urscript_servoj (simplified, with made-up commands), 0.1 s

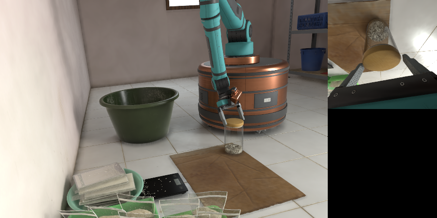R joints 0 59 143 -36 -44 -26, 492 89 186, 26 41 -87, -84 55 1, 110. Camera 1736 435 648, -81 -51 -28, -51 86 -7
servoj([0.0073, 1.0226, 2.4959, -0.6304, -0.7761, -0.4539])
rq_move(1)

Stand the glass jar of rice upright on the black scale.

servoj([0.0073, 1.0338, 2.4910, -0.6250, -0.7811, -0.4610])
